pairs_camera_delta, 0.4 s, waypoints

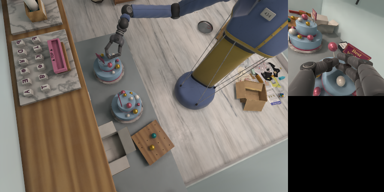R -255 -295 1170, -39 90 17, -90 -34 -26, 0, tips 0 -3 168, 15 11 173, -15 8 172. Base. Camera 1262, 7 -33 -94

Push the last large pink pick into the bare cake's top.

position x=-4 y=+12 z=+29 rotation rx=+0.4 ry=+0.5 rz=-0.1 thumb thumb_x=+0 thumb_y=-11 thumb_z=+9 index index_x=+0 index_y=+3 index_z=+5 middle middle_x=+0 middle_y=+7 middle_z=+7 | base forward=+0 left=+0 turn_left=+0.0
